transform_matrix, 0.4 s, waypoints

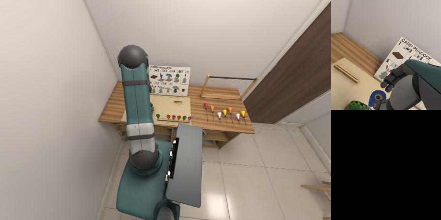R 258 -521 1001, 17 -2 -98, 11 -99 4, 29, tips 15 25 125, 21 68 126, 5 68 125. Base. Head -78 54. Camera -44 101 1718, 12 -57 -81, -98 -21 0
matrix: 0.979 0.114 0.172 0.258 0.119 -0.993 -0.024 -0.521 0.168 0.044 -0.985 1.001; gripper: 0.029; thumb: 0.015 0.025 0.125; index: 0.021 0.068 0.126; middle: 0.005 0.068 0.125
base: 0.000 0.000 0.000
head: -1.358 0.950

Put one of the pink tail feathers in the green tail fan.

matrix: 0.981 0.079 0.178 0.236 0.082 -0.997 -0.010 -0.489 0.176 0.024 -0.984 1.042; middle: 0.005 0.069 0.125
